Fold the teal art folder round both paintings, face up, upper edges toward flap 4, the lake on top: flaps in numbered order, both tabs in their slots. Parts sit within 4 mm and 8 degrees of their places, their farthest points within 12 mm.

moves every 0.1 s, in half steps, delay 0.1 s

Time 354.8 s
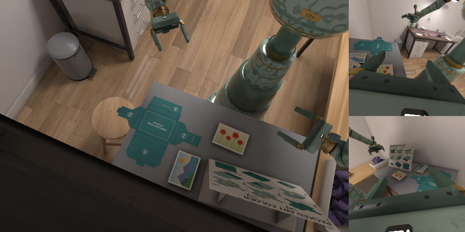C570 R503695396536514408407497463110e531636465 L605698320426523563564498577110e658630331

hold
B500499501
B499495503
B498489505
B497483508
B497478511
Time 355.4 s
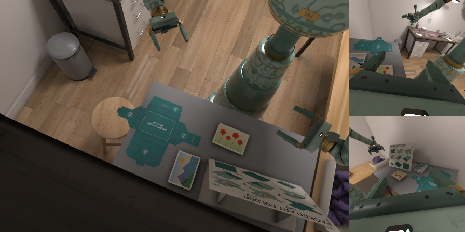C570 R500695397538515409408497462110e527636466 L603698322425523562563498577110e656630334

B496473514
B495469516
B495465517
B495462519
R499500502 B494459520
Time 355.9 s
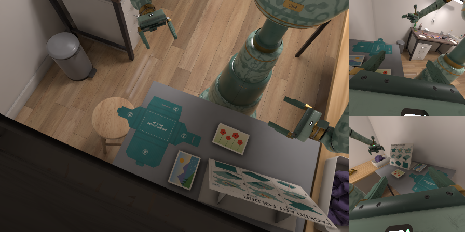C570 R489695400542515411410497457110e515636470 L596698330422523558559498581110e650630344

B494457521
B494456522
B494456523
B493456523
B493456522
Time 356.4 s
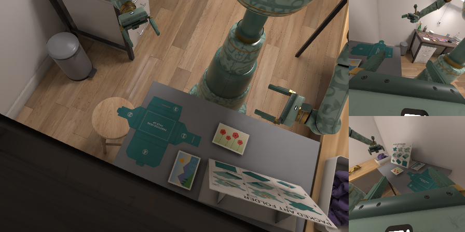C570 R470695403550514415414497449110e487636476 L583698344417523551551498586110e634630363

B494458521
B495460520
B495463519
B495466517
B495471514
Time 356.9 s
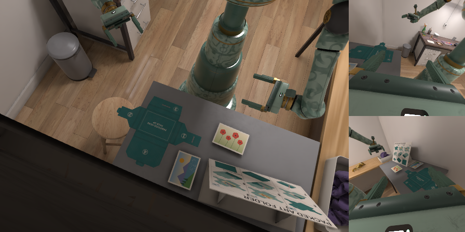C570 R454695405557514419418497443110e466636478 L571698354413524544545498589110e621630377

B496475512
B497480510
B498485508
B498491505
hold
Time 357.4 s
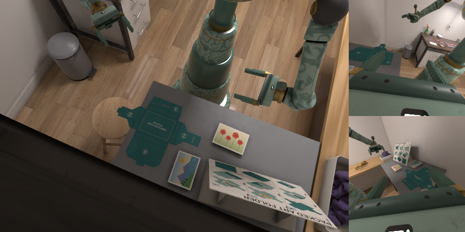C570 R447695405559514421420497440110e457636479 L565698358412524541542498591110e615630383

hold
hold
hold
hold
hold
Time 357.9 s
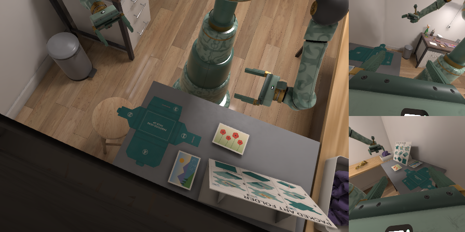C570 R447695405559514421420497440110e457636479 L566698358412523541542498591110e614630383

hold
hold
hold
hold
Le501506506
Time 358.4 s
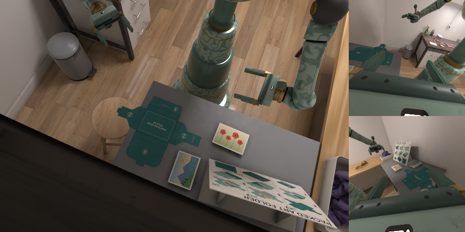C570 R447695405559514421420497440110e457636479 L566698358412523541542498591110e614630383

Le504518518
Le506526529
Le506530532
L500498500e506530529
R500498500 L500498500e506532529
